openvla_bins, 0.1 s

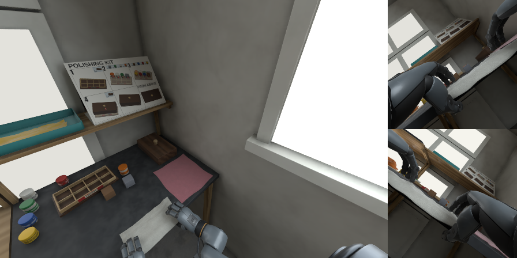R -97 418 692, -63 32 71, -53 -84 -9, 55, tips 17 11 124, 27 82 125, 6 83 125, -16 82 121. L -230 486 586, -45 22 87, 36 93 -5, 55, tips 17 -11 123, 27 -82 124, 6 -83 124, -16 -83 121. Base. Head -25 32. Camera 721, 0 -85 -53

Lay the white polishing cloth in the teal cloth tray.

129 127 127 128 128 128 120 128 128 128 128 128 128 128 128 128 128 128 128 128 127 126 128 128 128 119 128 128 128 128 128 128 128 128 128 128 128 128 128 128 128 128 128
